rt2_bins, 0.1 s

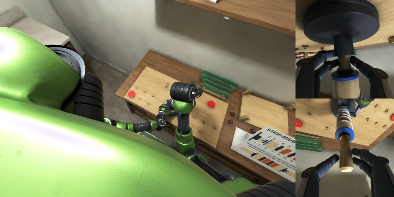R 459 -8 368, 50 22 -84, -40 92 0, 27, tips 0 -22 146, 12 24 147, -12 22 147. L 461 3 83, 80 -37 -47, 49 85 17, 25, tips 0 19 144, 12 -28 146, -12 -17 146. Base. Camera 84 29 931, 35 20 -91, 50 -87 0

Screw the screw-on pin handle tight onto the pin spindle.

0 128 128 128 128 128 128 185 128 128 128 128 127 128 128 128 128 128 128 128 128 128 128 235 128 128 128 128 128 128 128 128 128 128 128 128
